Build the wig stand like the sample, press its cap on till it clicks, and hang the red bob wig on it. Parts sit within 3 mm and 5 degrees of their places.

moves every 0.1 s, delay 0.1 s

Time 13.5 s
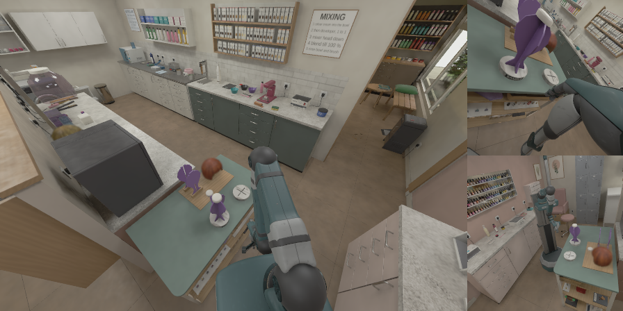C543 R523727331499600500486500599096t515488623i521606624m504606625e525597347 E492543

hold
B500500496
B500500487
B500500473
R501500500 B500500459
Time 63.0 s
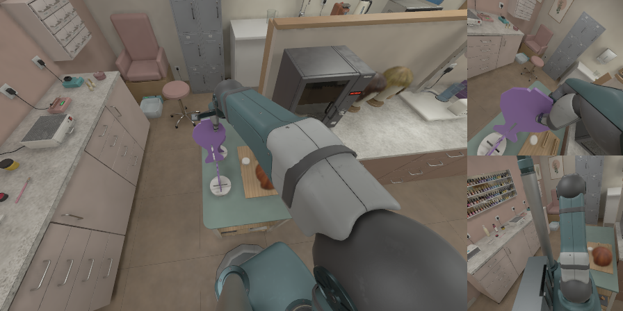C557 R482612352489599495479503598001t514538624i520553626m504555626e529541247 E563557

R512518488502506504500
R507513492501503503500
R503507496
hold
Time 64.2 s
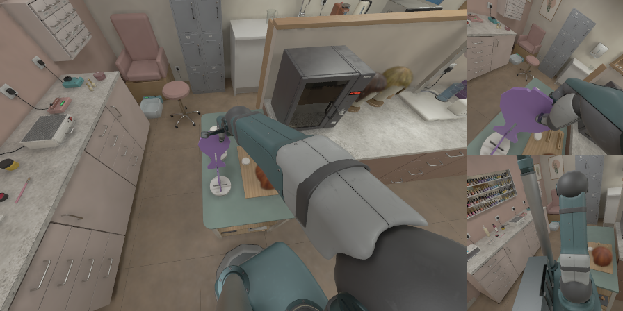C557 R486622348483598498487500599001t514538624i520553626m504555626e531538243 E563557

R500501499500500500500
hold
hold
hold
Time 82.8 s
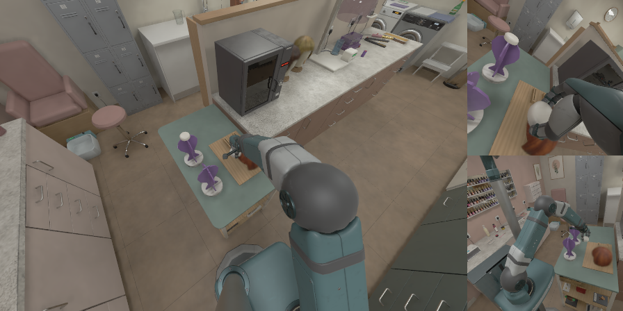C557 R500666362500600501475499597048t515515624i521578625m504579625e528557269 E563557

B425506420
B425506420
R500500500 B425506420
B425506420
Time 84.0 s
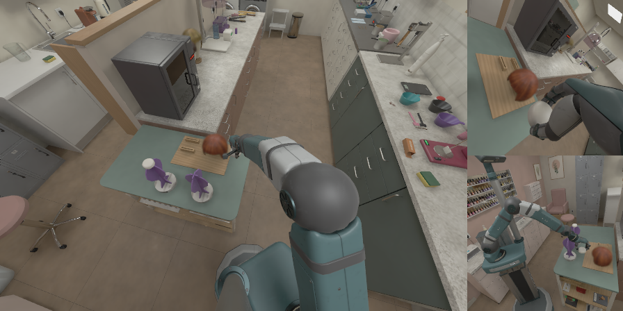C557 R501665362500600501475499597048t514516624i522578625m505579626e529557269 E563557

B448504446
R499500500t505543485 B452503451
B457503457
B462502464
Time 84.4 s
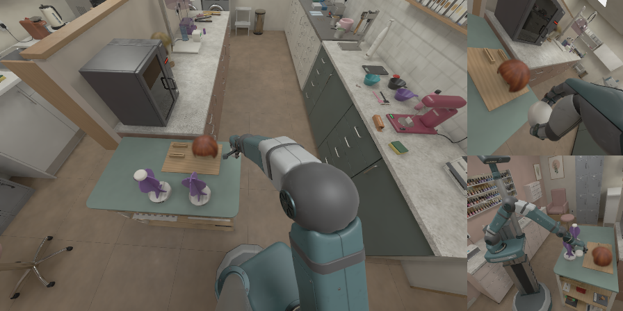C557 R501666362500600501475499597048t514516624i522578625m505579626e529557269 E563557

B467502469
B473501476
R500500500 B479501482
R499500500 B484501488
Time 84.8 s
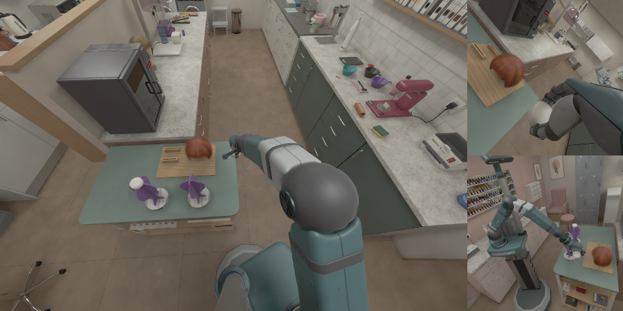C557 R501666362500600501475499597048t515516624i522578625m505579626e529557269 E563557

Rt506543485m500483496 B490501492
hold
B500501508
B500501522
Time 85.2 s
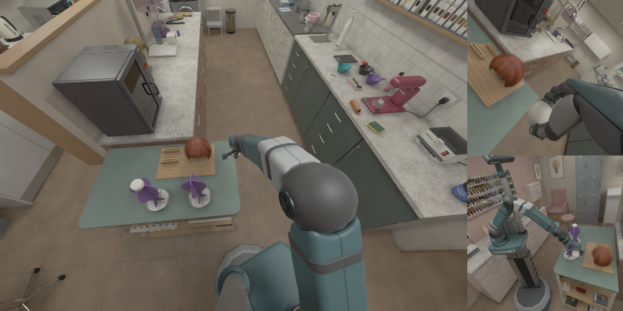C557 R500666362500600501474499597048t516516624i521578625m505579626e529557269 E563557

B500501540
R497499499 B500501555
B500501562
B499501563
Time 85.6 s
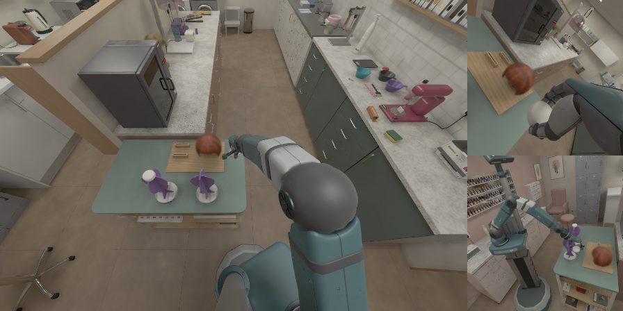C557 R500666362500600500474499597048t517516625i521578625m505579626e528557268 E563557

B499501557
R500500499 B499501546
B500501528
R502500500 B500501511
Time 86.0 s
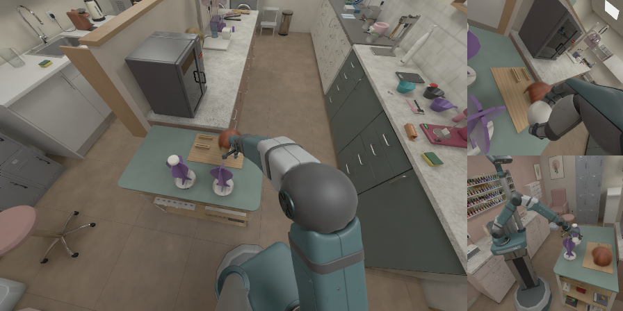C557 R500666362500600501474500597048t517516625i521578625m505579626e529557269 E563557

hold
hold
hold
hold
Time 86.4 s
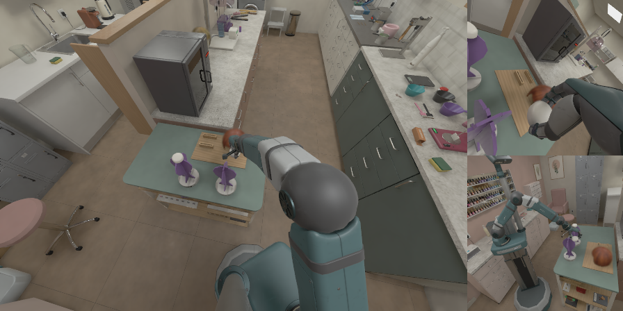C557 R500666362500600500474499597048t517516625i521578625m505579626e528557268 E563557

R501499500
hold
hold
hold
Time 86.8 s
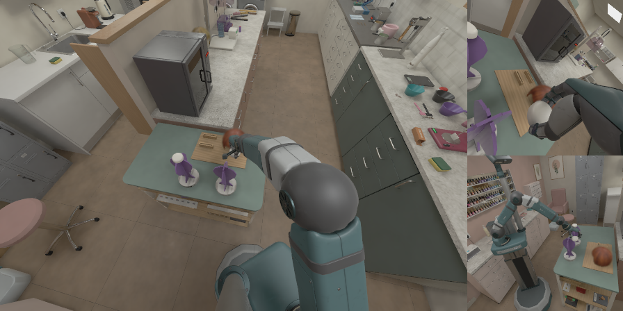C557 R500666362500600501474499597048t517516625i521578625m505579626e528557268 E563557

R496498494500499500500 B500500500
R491496487500498500500
R482497478500496500500t503543485
R476500471499495500500
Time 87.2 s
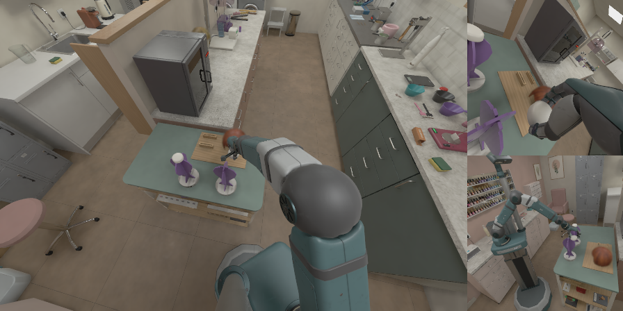C557 R498665358500600501472499596048t517516625i521578625m505579626e528556267 E563557

R476506472499495500500
R479511477499496501500
R484511485499497501500
R490509491499498500500
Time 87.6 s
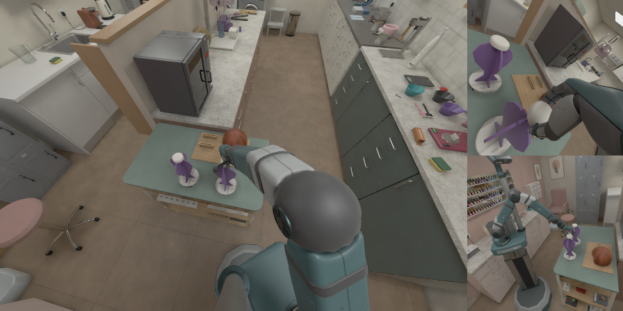C557 R488668348499600500466500594048t517516624i521578625m505579626e524553263 E563557

R495505495
R498501498
hold
hold
hold
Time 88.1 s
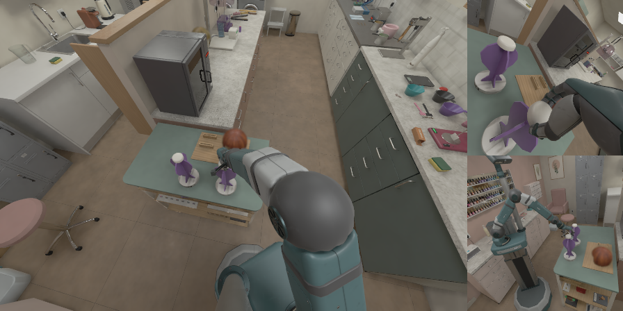C557 R486669346499600499465501594048t517516624i521578625m505579626e523554263 E563557

R499502499501499500500
R499504499502498499500
R500506499
R500506499
R500506499500500500500
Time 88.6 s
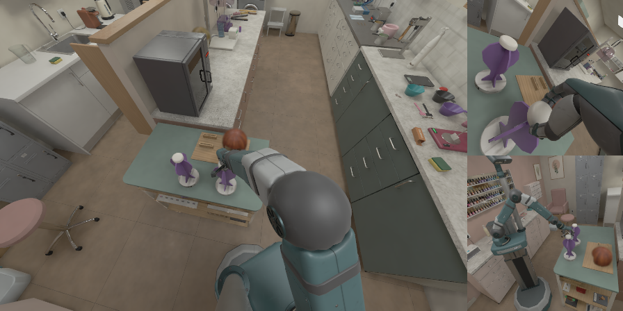C557 R486671346500600501463500593048t517516624i521578625m505579626e523554264 E563557

R500506499
R500506500
R501505500t502543485
R501505500
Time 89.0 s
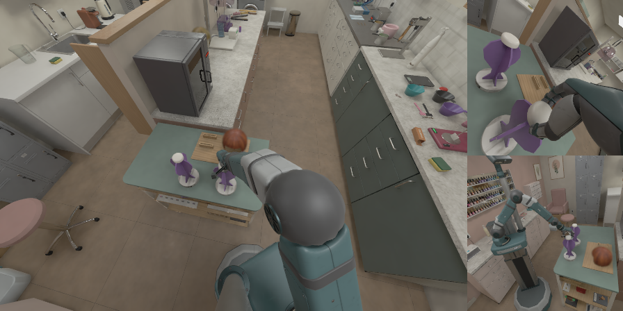C557 R486674346500600500463500593048t517516624i521578625m505579626e522556265 E563557

R500505500
R500506500
R500506500
R500507499
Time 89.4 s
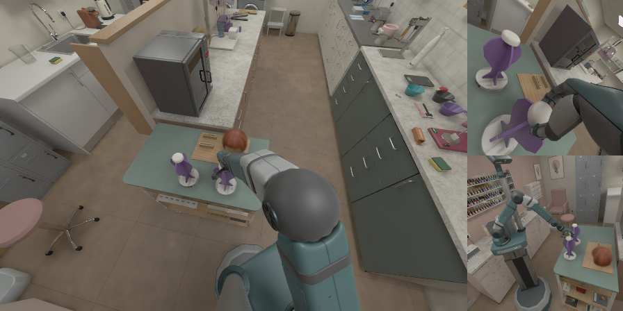C557 R486676346500600501463499593048t515516624i521578625m505579626e522557266 E563557

R500510500
R500510500
R501510500
hold
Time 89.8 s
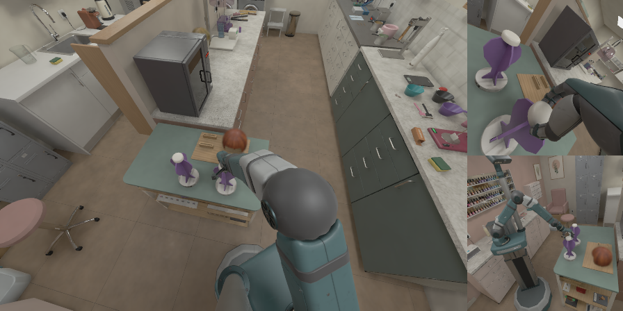C557 R486676347500600501463499593048t515515624i521578625m505579625e521557267 E563557

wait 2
R500504499
R500499499t503534491i499478495m500488497
R500499500t501512498i500492499m500495499
Rt500499500i500501500m500501500
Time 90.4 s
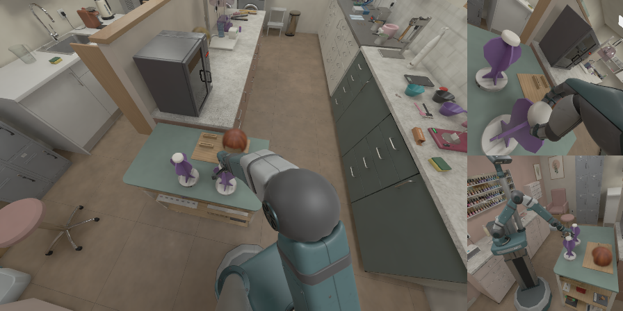C557 R486675346500600501463500593049t515515624i521578625m505579626e522557266 E563557

R500499499t500497500i500503500m500503500
Rt500496500i500505500m500505500
Rt500490500i500511500m500511500
Rt500493500i499509500m500507500
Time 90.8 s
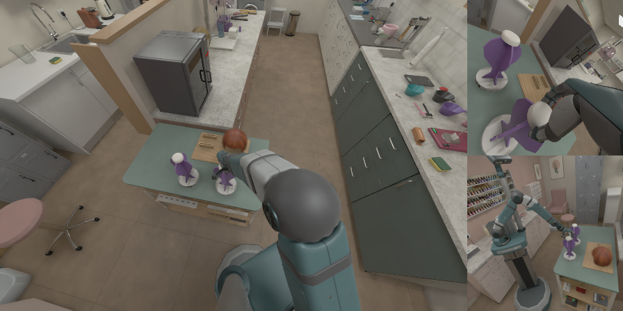C557 R486675346500600501463500593057t515511624i522582625m505583626e522557266 E563557

Rt500497500i499503500m500502500
R500499500t501502500
R500496500i500497500
R501491500t500506500i500494500m500494500
